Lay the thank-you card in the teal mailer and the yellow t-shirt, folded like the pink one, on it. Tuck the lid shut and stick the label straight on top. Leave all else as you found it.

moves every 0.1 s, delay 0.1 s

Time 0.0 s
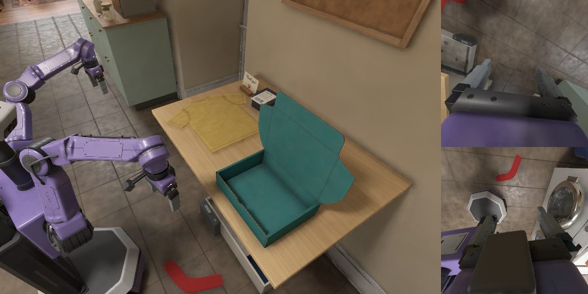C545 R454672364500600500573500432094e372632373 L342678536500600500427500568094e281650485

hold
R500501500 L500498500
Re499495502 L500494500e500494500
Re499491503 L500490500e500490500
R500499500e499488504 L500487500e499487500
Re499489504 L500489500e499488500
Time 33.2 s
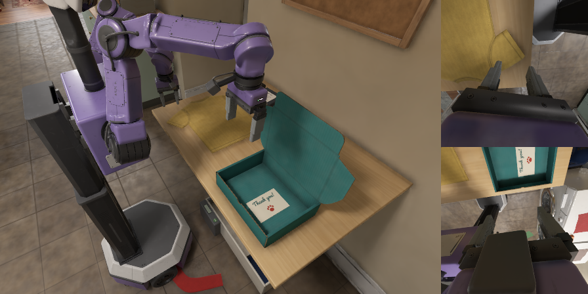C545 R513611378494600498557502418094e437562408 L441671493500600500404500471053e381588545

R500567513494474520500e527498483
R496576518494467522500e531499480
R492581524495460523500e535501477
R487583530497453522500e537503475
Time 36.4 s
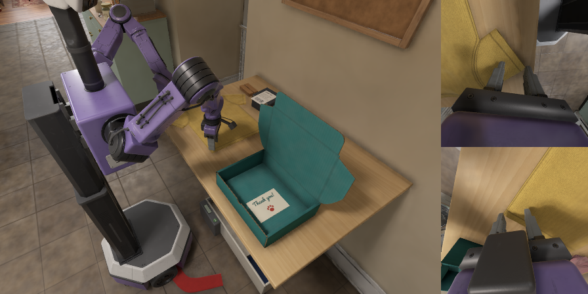C545 R491693446500600500523500597042e484579386 L438693493500600500404500471041e390595547

hold
R500503500
hold
hold
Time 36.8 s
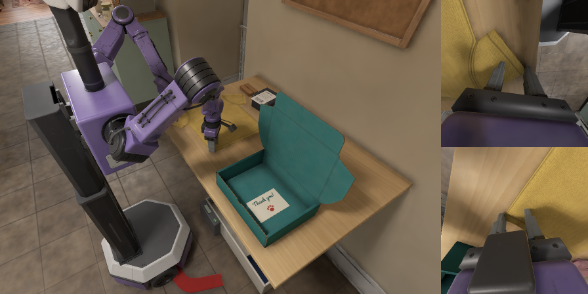C545 R491696446500600500523500597042e485580388 L438696493500600500404500471041e392596547

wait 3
R500501500 L500501500
R500503500 L500503500
R500505500 L500505500
R500506500 L500506500
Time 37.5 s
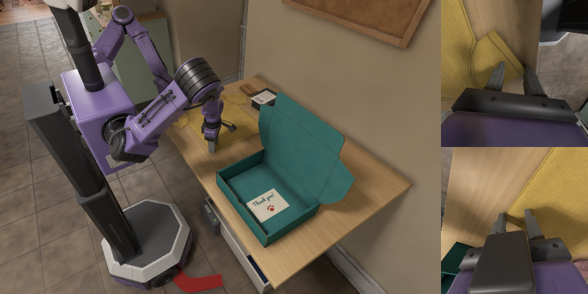C545 R491697446500600500523500597042e485580389 L438697493500600500404500471041e392596547

hold
hold
hold
R500501501500500500492 L501501501500500500493
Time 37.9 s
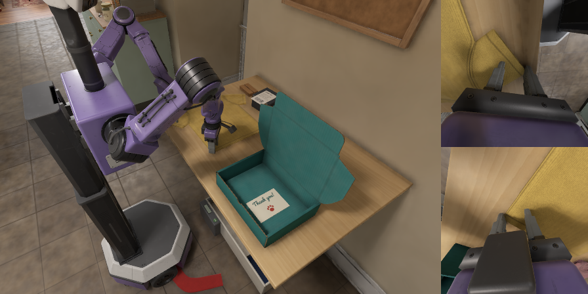C545 R491698446500600500523500597042e485581390 L438698493500600500404500471041e393597547

R501501503500500500490 L503501501500500500490
R501501504500500500494 L504501502
R501501505500500500490 L505501502500500500490
R501501505 L505501502500500500490
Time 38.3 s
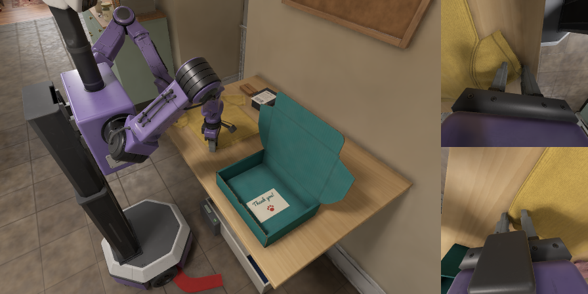C545 R491698447500600500523500597022e485581390 L439698493500600500404500471021e393597547

R501501505500500500495 L505501501500500500496
R501501505 L505501501
R501501505500500500494 L505501501500500500493
R501501505 L505501502
